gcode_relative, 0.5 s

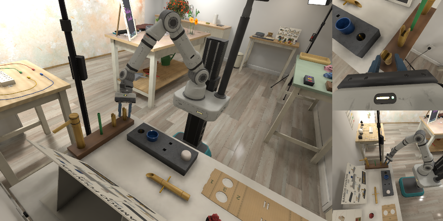R 583 -158 64, 53 43 -73, 64 -77 0, 40. Base. Camera 1109 433 647, -70 -44 -56, -58 81 10

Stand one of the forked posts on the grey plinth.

G91 G1 X2.1 Y1.7 Z-3.2 A0.0 B0.0 C0.0 S39.7
